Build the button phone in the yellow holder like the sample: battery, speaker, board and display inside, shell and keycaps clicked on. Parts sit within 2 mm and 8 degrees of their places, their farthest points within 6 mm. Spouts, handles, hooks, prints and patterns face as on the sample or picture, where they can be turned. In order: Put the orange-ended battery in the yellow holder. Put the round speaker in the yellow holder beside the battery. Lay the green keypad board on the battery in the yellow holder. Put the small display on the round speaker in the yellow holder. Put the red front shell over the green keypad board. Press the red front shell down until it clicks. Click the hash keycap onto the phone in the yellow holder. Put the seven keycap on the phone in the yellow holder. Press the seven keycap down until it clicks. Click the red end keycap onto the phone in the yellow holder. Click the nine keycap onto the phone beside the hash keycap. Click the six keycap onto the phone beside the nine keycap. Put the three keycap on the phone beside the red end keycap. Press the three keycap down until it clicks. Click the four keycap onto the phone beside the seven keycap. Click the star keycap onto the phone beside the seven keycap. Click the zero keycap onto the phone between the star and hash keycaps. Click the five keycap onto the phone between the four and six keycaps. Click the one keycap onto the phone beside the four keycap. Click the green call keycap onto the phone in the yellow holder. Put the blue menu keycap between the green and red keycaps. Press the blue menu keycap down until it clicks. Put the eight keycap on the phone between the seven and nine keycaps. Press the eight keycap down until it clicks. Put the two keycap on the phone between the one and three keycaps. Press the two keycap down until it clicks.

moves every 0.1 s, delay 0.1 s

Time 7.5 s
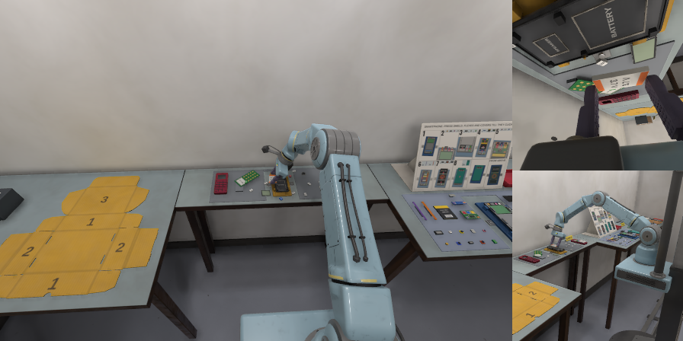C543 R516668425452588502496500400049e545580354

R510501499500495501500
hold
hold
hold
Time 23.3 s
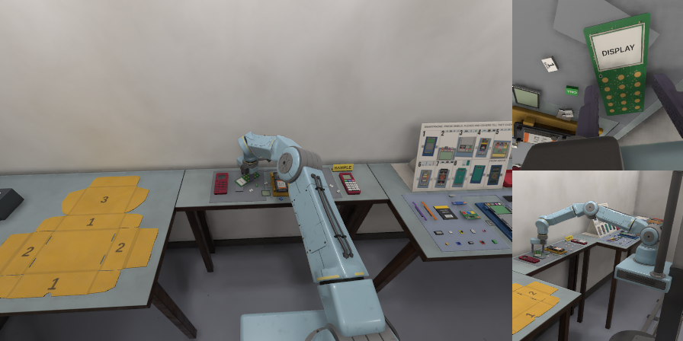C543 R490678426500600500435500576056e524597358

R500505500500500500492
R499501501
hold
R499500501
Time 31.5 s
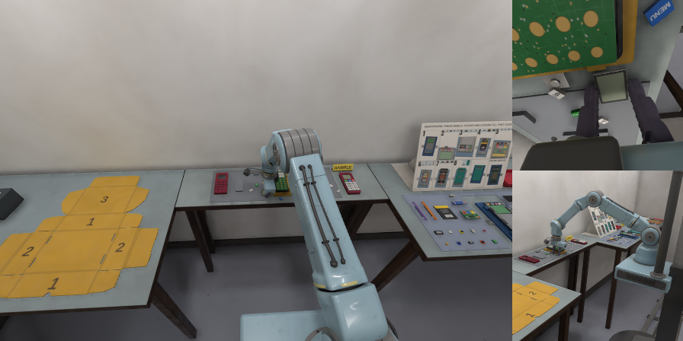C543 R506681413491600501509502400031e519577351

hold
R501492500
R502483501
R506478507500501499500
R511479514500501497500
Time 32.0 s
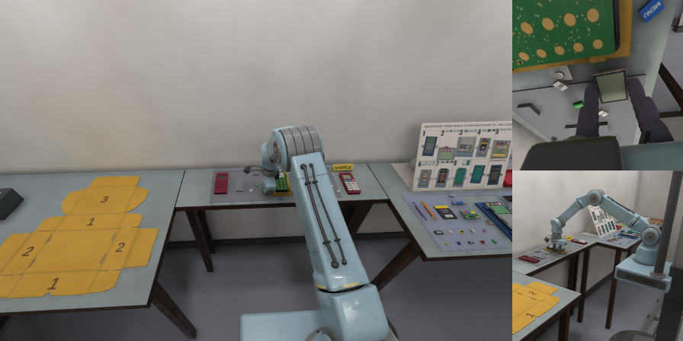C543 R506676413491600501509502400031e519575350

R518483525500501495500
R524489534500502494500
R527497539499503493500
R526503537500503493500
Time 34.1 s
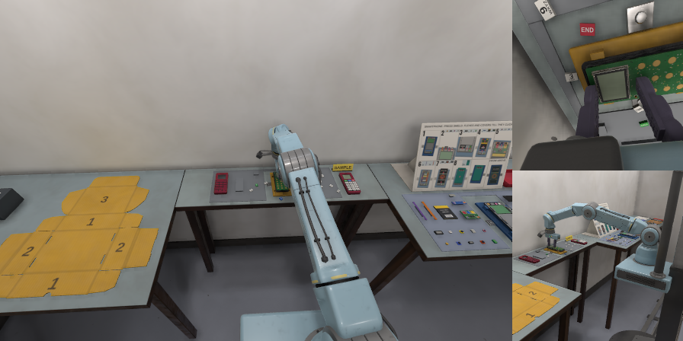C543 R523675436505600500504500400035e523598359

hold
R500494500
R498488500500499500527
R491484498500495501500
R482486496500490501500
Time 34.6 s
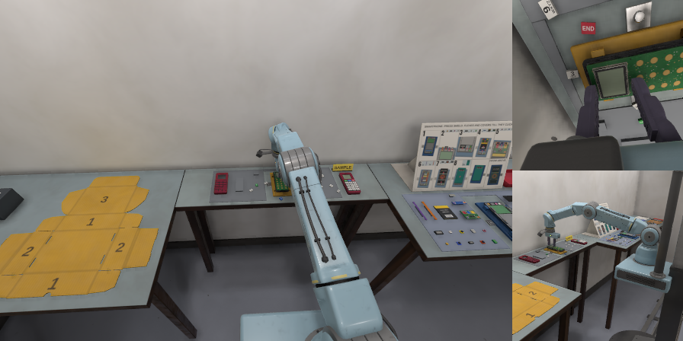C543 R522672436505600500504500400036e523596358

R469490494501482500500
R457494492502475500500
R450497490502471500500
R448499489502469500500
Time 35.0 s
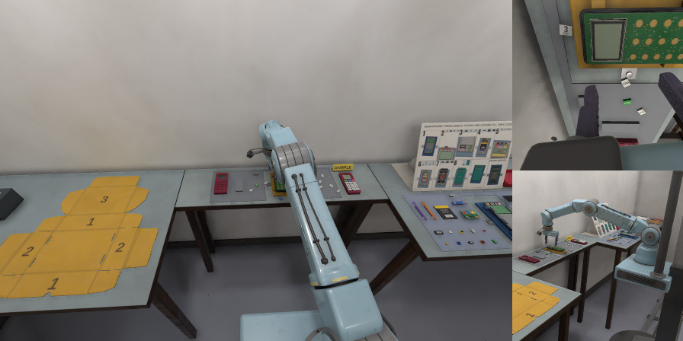C543 R510668434504600503529502404062e517590355

R446500489502467499500
R448501490502468499500
R448503490502469499500
R447504490502469498500
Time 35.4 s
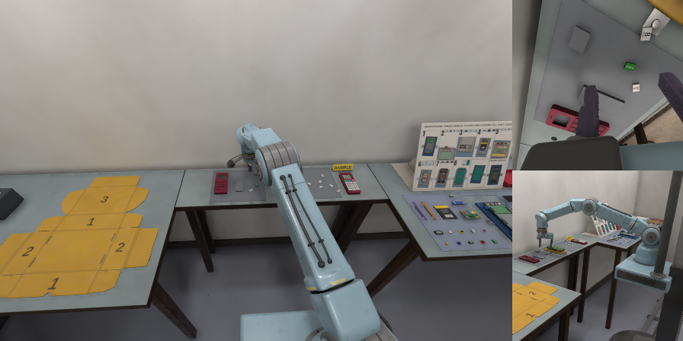C543 R487667429503600508571504429062e507588352

R446504489503468498500
R447505489503468498500
R451505490503470497500
R454506491502473497500
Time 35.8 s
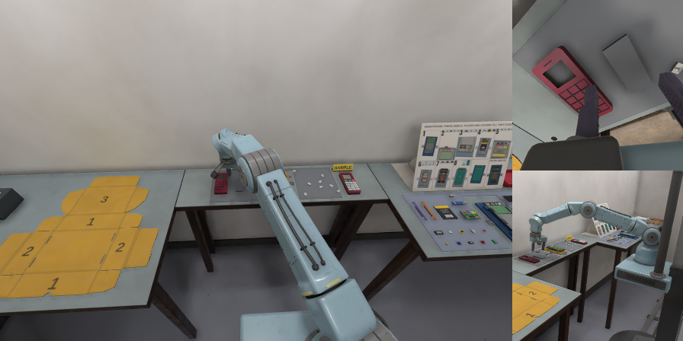C543 R464669425501599513595503470062e496592349

R465504494502480498500
R478503496502487499500
R489501498501494500500
R497500499500498500500
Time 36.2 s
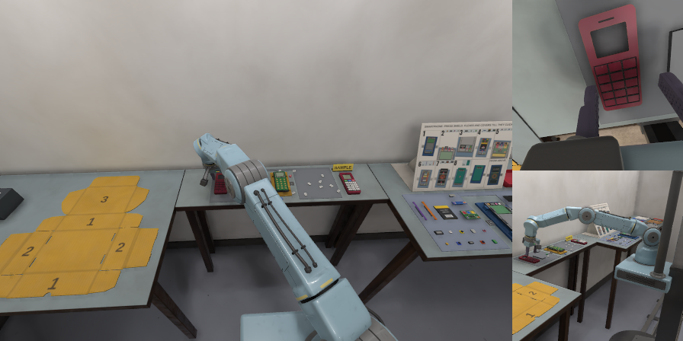C543 R448671422500599516600499502062e489599346

hold
hold
R500511503
R500521504
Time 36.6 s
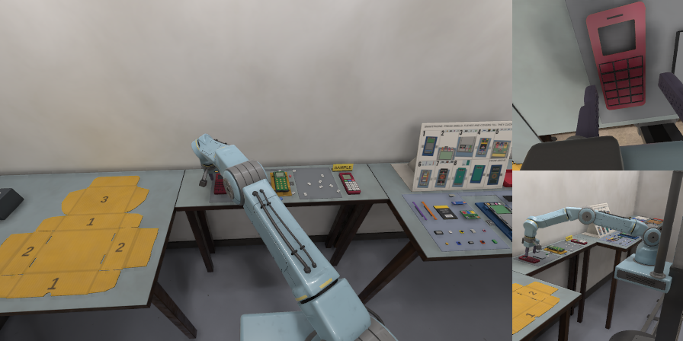C543 R447671421500599516600499504062e488599346

R500521504
R500512502
R501507501
R500504501500500501493
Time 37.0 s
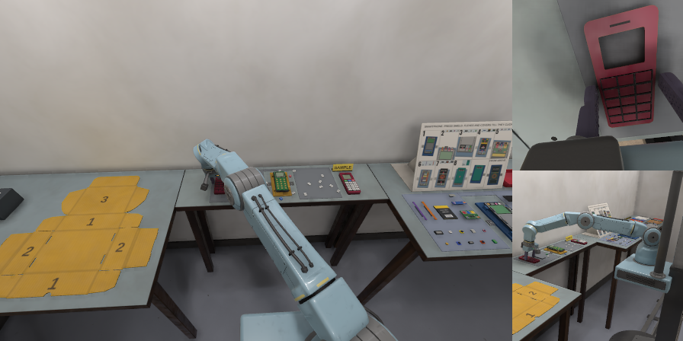C543 R447679423500599516600499504062e488606347

R501502501
R502500500500500500500
R501500499500500499495
R500500500
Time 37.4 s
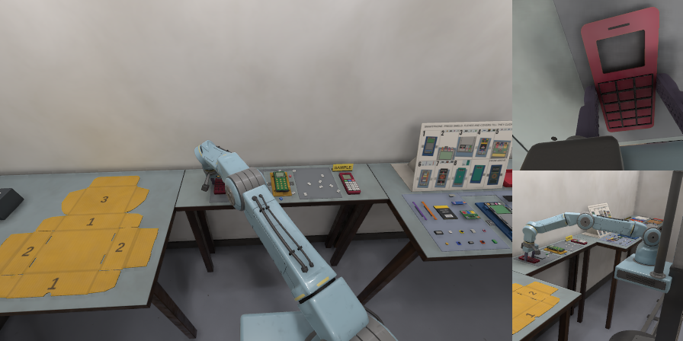C543 R448680423499599516600500504058e488607347

R500500500500500500500
hold
hold
hold
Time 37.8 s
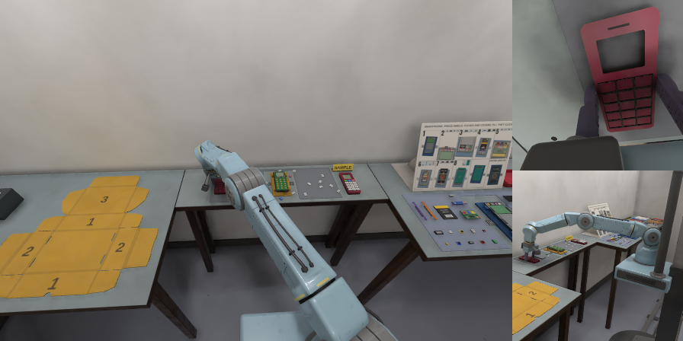C543 R448680423500599516600500504057e488607347

R500494500
R501489499
R508484499
R517484499
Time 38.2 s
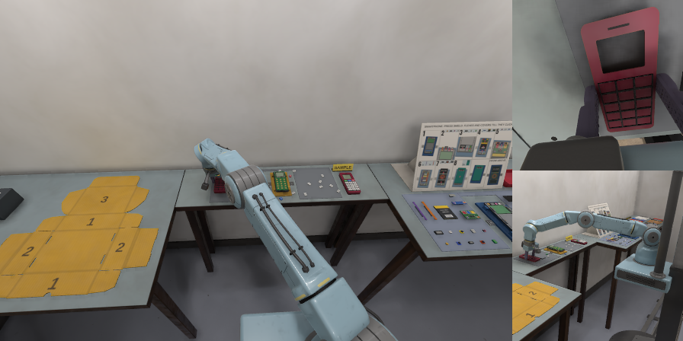C543 R448677423500599516600500504057e488604347

R530483499e522462503
R541484499
R550485500
R552488500
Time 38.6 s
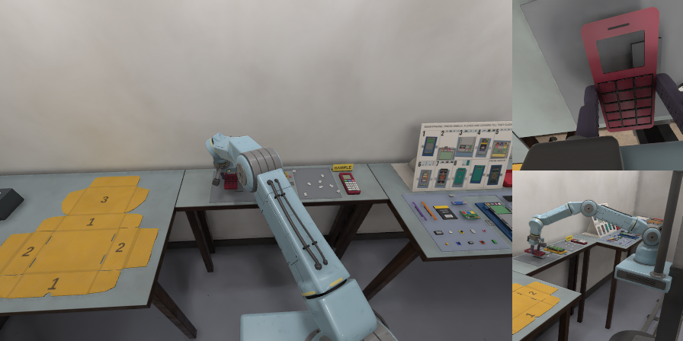C543 R463670423500599516600500504057e497589348

R553492500
R553496501
R552500501
R551502501
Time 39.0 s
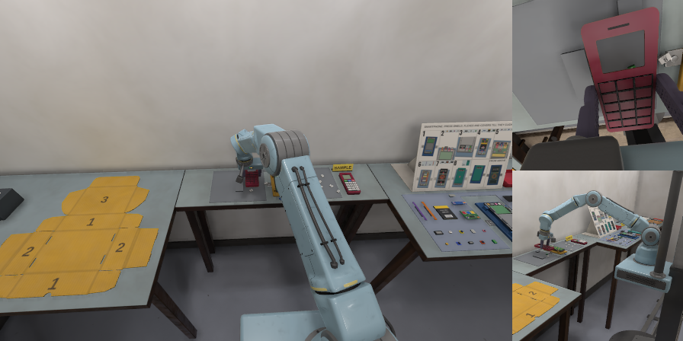C543 R486667423500599516600500504057e511577349

R551503501
R552504501
R551504501
R545503501
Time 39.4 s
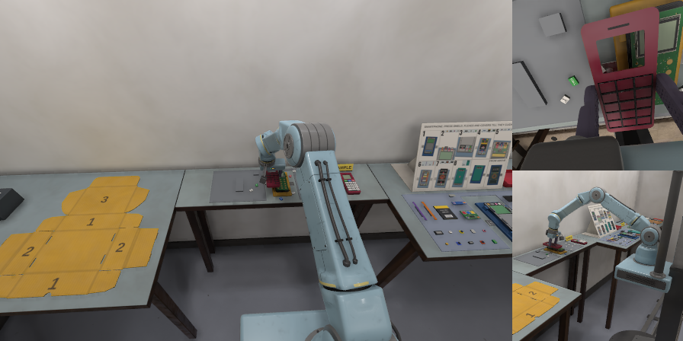C543 R509669423500599516600500504057e525572350

R535503501
R522502501
R510501500
hold
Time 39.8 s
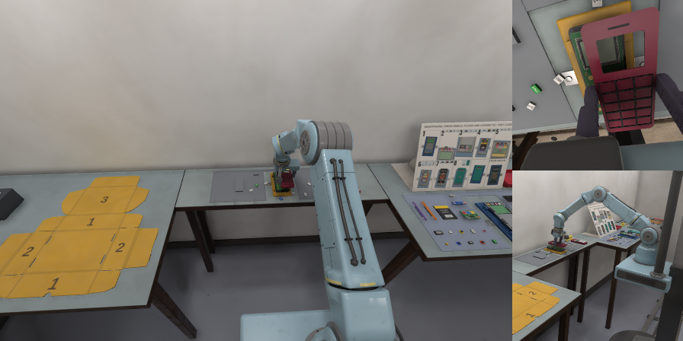C543 R522670423500599516600500504057e534571350

R500500500
hold
R499500500
R492501500
R485503500
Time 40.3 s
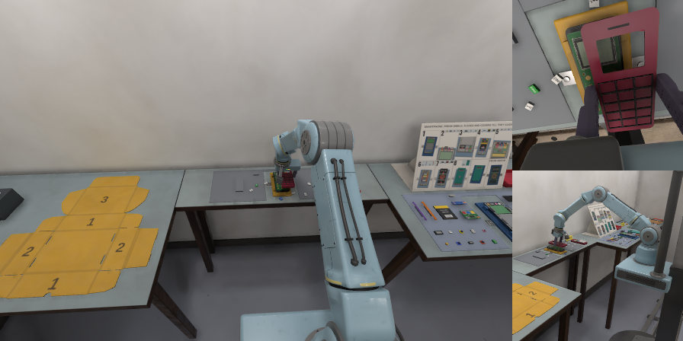C543 R522670423500599516600499504057e535571350

R485505500
R491505500
R496507500501500501500
R498509500
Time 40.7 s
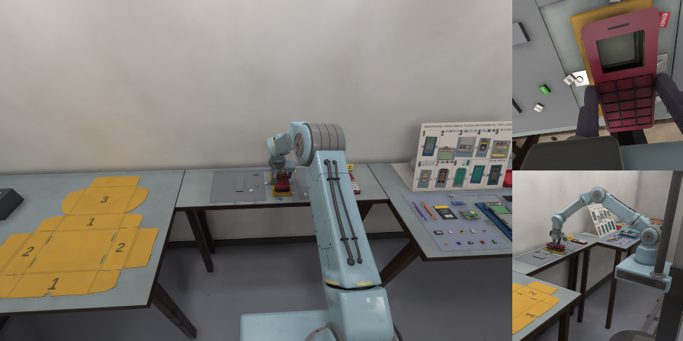C543 R517672423500599516600500504057e531573351

R500508500500500500500
R500506500
R500504500
R500503500
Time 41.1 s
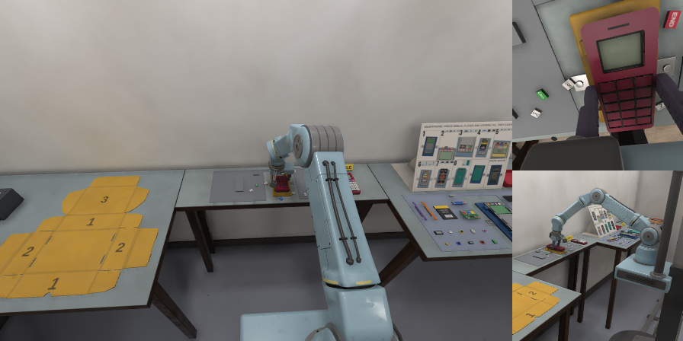C543 R517675423499599516600500504057e531575352

R500502500
R500502500500500500510
R500503500500500500504
R500502500
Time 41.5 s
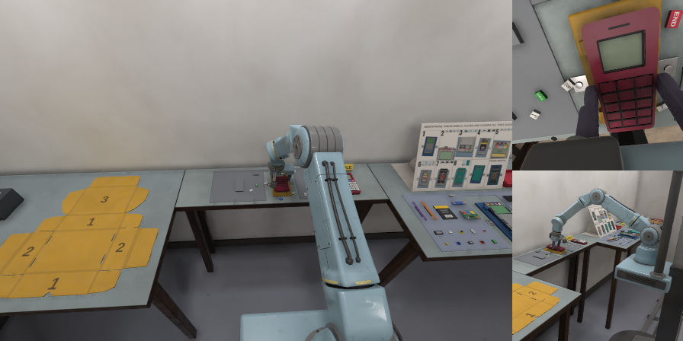C543 R517676423500599516600500504063e531575352

hold
hold
hold
R500491500
R499483500
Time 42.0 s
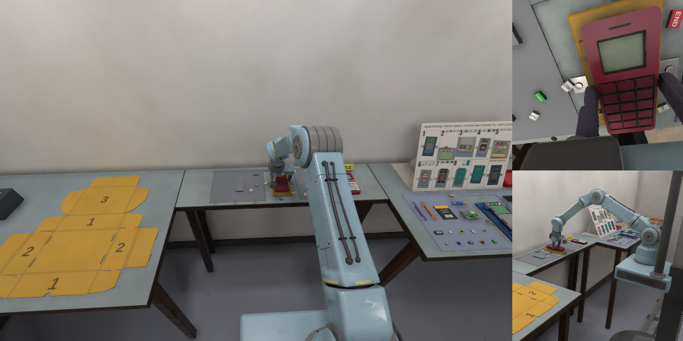C543 R516676423500599516600500504061e531575352

R500484500
R502493500
R509498502500500499500
R516500503500500498500
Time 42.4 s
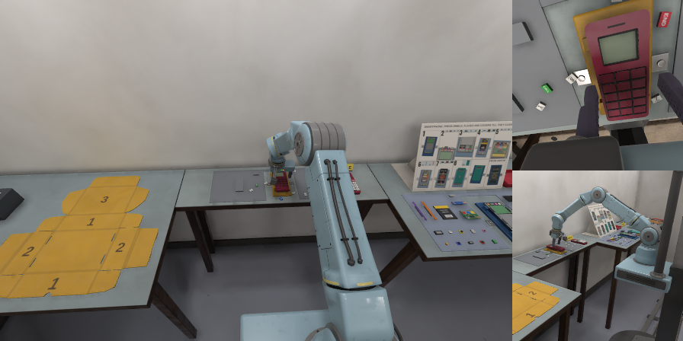C543 R517671423500599516600500504061e531572350

R519502504500501497500
R517504504500501497500
R510505502
R504507501
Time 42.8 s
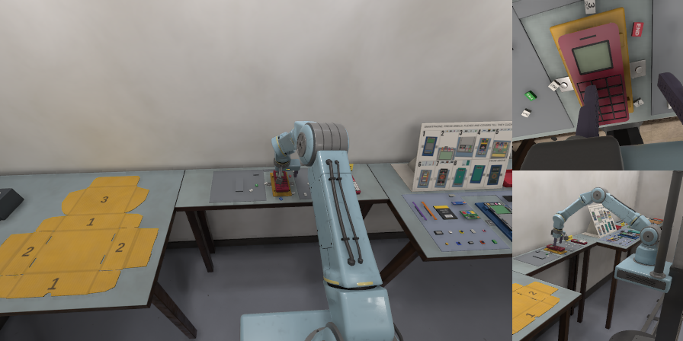C543 R524671425503599516600496503061e533573351

R501512500
R500516500
R500522500
R500527500
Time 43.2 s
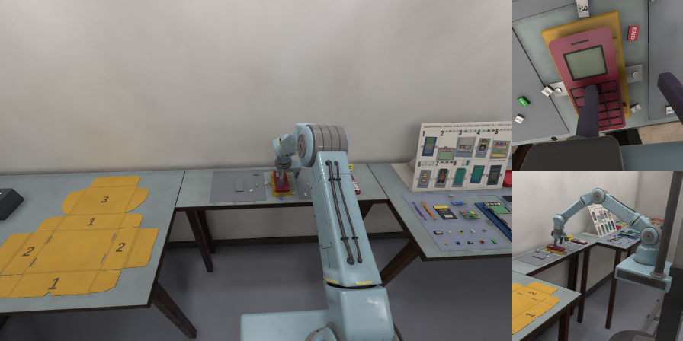C543 R525673426504598517600496503061e533575353

R500527500
hold
R500527500
hold
R500525500
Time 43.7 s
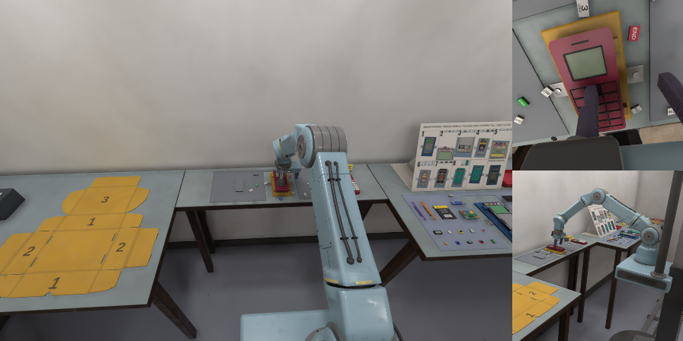C543 R525674426503598518600496503061e533575353

R500513499
R500500499
R500493498
R501488497500500500460
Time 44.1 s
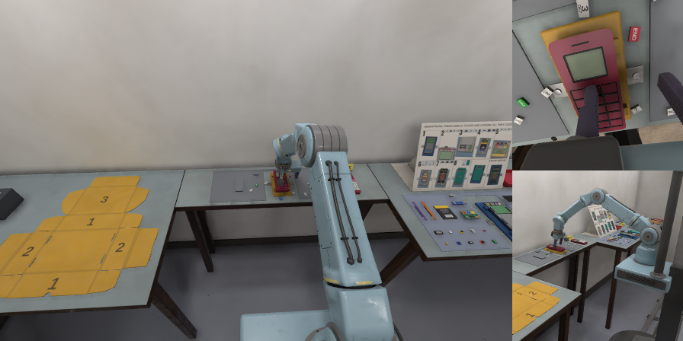C543 R525673425503599516600496503061e533575352

R506485493499499500460
R514487488497498500460
R525492479495497501464
R534499472493496501500e531486492
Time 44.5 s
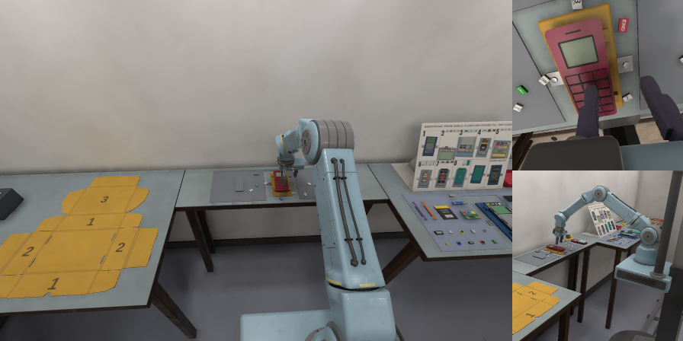C543 R528668422503599514600496505037e536569349

R539507469493495501500
R538512470493495502500
R528513478494496501500
R519511486496497501500
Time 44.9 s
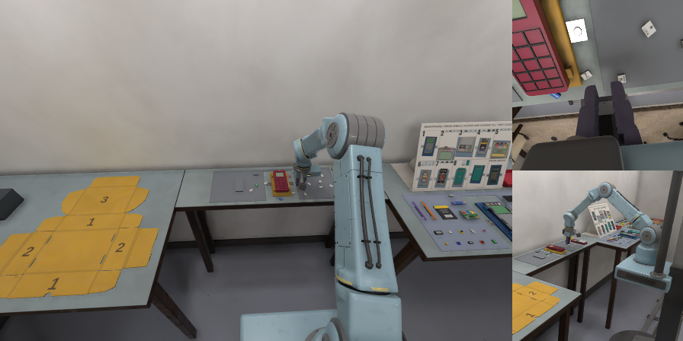C543 R543670410501600505599499511014e549565346

R509507493
R503502498499500500500
hold
hold
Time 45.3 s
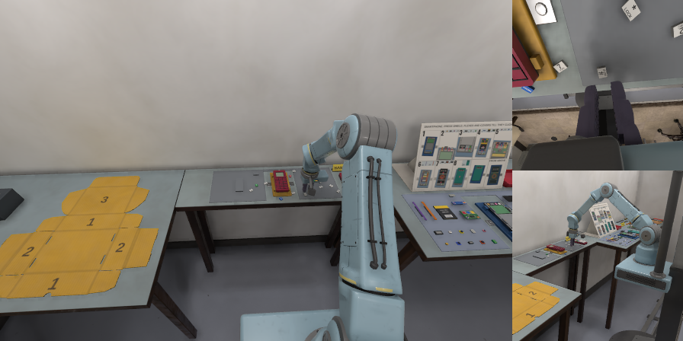C543 R549673406500600501599500514014e553566346

R500510501
R500519503
R500518503
R500512501500500499500
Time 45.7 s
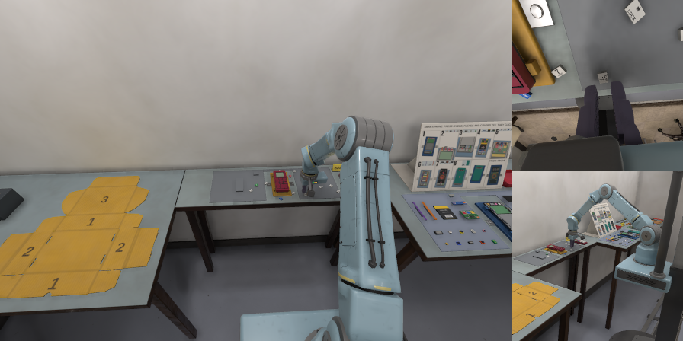C543 R548677406500600501599500514014e553569348

R500507499
R500504500500500500495
hold
R502500500
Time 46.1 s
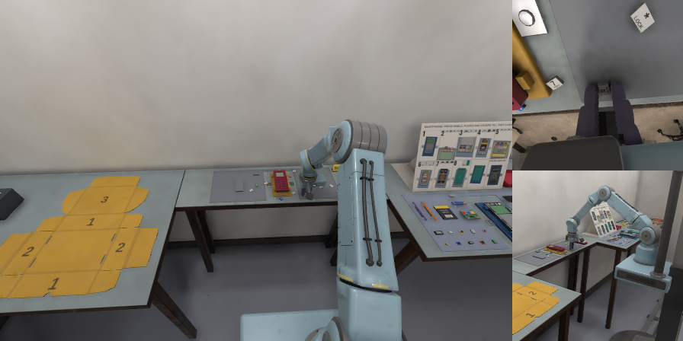C543 R548681406500600501599499514014e553571349

R501501500500500500497
hold
hold
hold
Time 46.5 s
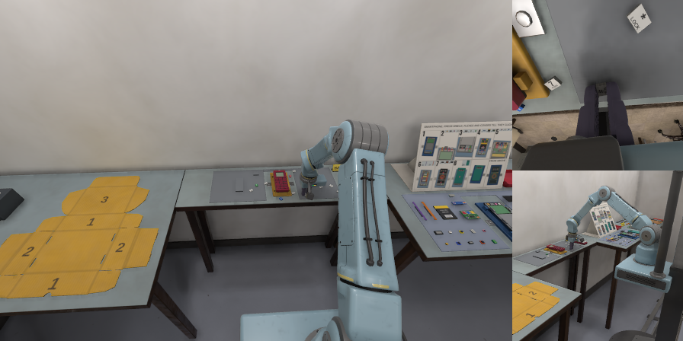C543 R549681407500600501599500514010e553571349

hold
R500495500
R499488500500501500500
R497484501500507500500
R493483502500516500500
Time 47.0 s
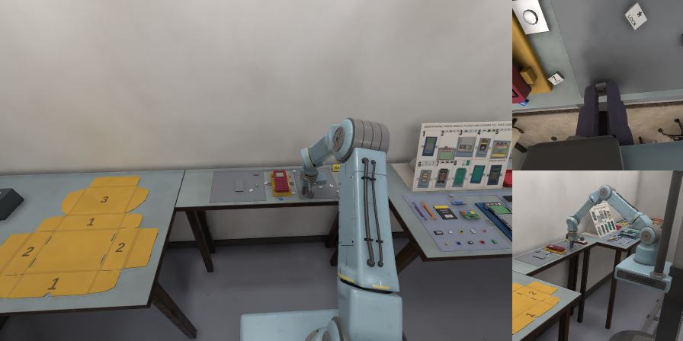C543 R549678406500600501599499512009e553570349

R488483504500528500500
R484485505500538500500
R481488506500545500500
R480492507500549500500
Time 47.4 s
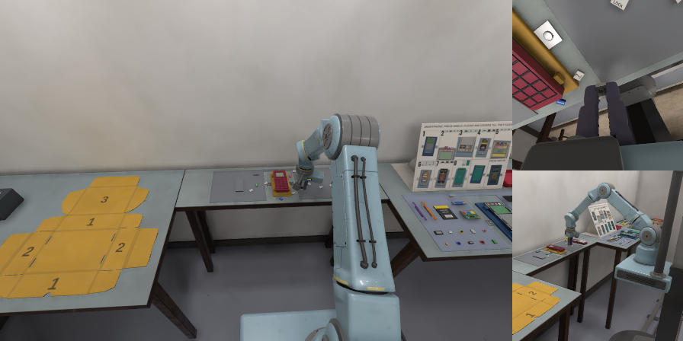C543 R543671408500600501594500465009e546565347

R479497507500549500500
R479501506500549500500
R481502506500547500500
R483502506500543500500
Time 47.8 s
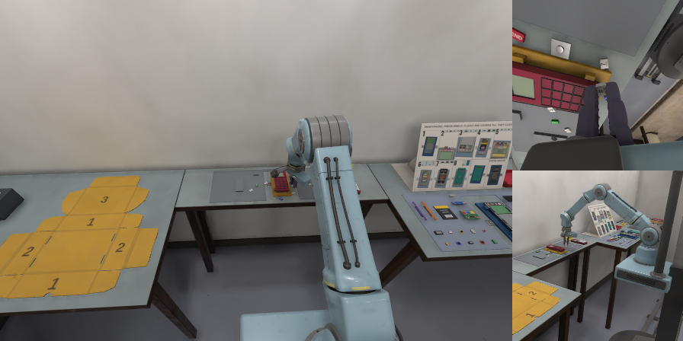C543 R534670411501600500546500411009e532566347

R487502505500532500500
R491502502500521500500
R496501501501511500500
hold
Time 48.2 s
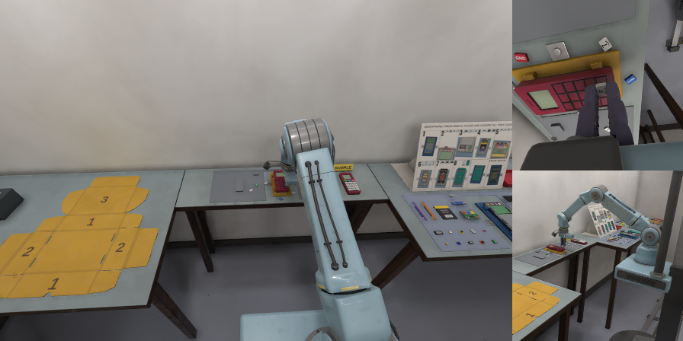C543 R529670413501600500505500400009e523569348

hold
hold
R500503500499499501500
R500506500
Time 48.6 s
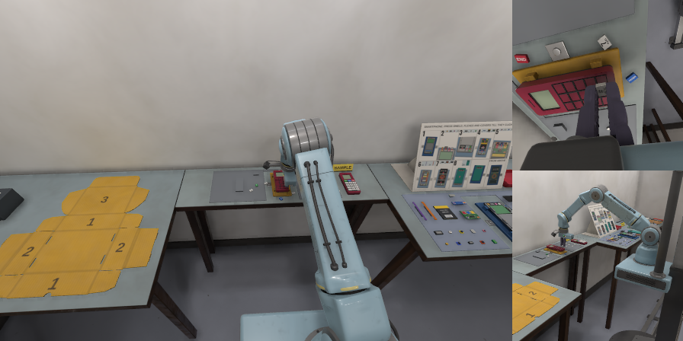C543 R528670413501600501504501400009e522569348

R500506501499500500500
R500506500
R500508500
R500511500
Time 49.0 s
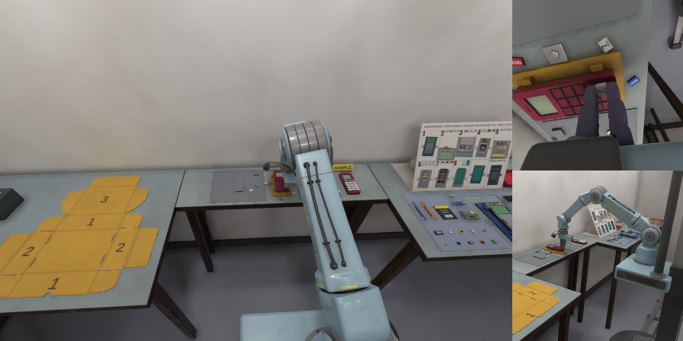C543 R529673413500600499504499400009e523571349

R500514500
R500518500
R500518500
R500517500499500500504
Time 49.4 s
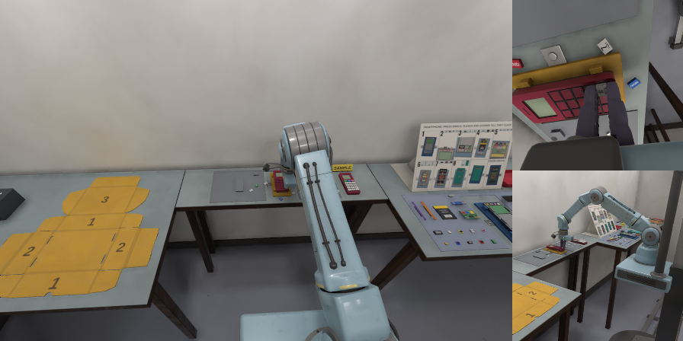C543 R528674414500600500504500400010e522572350

R500509501
R500501501
R500499501
hold
